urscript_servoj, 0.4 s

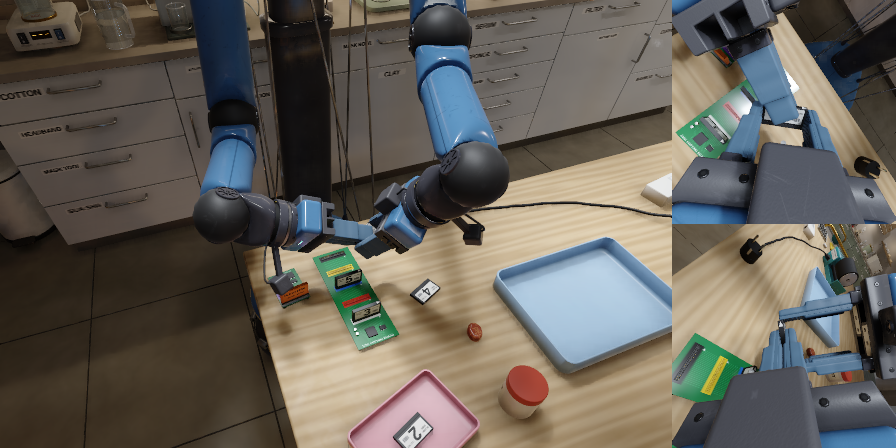R joints 16 12 92 68 -101 -142, 530 -134 962, 16 90 -40, 51 27 82, 5. L joints -26 55 35 30 -111 -107, 541 -121 965, -51 -27 -82, -63 76 14, 47. Torso joints 694. Camera 942 -363 1445, -65 29 -70, 41 91 0
servoj([0.2810, 0.2134, 1.5999, 1.1900, -1.7574, -2.4813]) # right
rq_move(241) # right
servoj([-0.4506, 0.9652, 0.6172, 0.5154, -1.9286, -1.8597]) # left
rq_move(127) # left
set_torso([0.694])

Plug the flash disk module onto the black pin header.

servoj([0.2809, 0.2140, 1.5994, 1.1906, -1.7574, -2.4822]) # right
rq_move(254) # right
servoj([-0.4508, 0.9661, 0.6142, 0.5149, -1.9291, -1.8606]) # left
rq_move(89) # left
